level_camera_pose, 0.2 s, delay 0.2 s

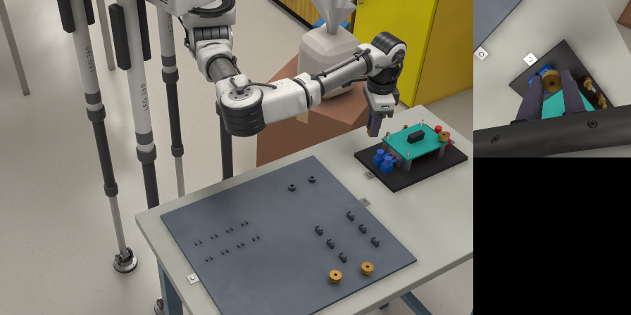R 333 927 1155, 0 100 0, -6 0 100, 24. Base. Camera 1038, 0 66 75, 100 0 0
R583732539500600500494500600024 B500500500

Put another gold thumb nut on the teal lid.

R596734545500600500472500596000
